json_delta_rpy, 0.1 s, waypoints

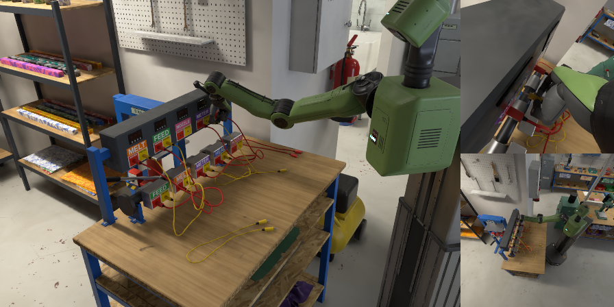R 536 -577 214, 31 5 -95, -61 -75 -24, 0, tips 18 36 106, 19 56 108, 7 45 63, -10 44 55. Base. Camera 633 880 855, -9 -88 -47, -99 13 -3

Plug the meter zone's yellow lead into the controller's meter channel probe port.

{"arm": {"position": {"x": -0.5, "y": 0.6, "z": -0.1}, "thumb": {"thumb_x": 2.6, "thumb_y": 23.2, "thumb_z": -15.9}, "index": {"index_x": 6.0, "index_y": -23.0, "index_z": -20.0}, "middle": {"middle_x": 0.0, "middle_y": -0.8, "middle_z": 0.7}, "ring": {"ring_x": 0.0, "ring_y": 0.1, "ring_z": 0.0}}}
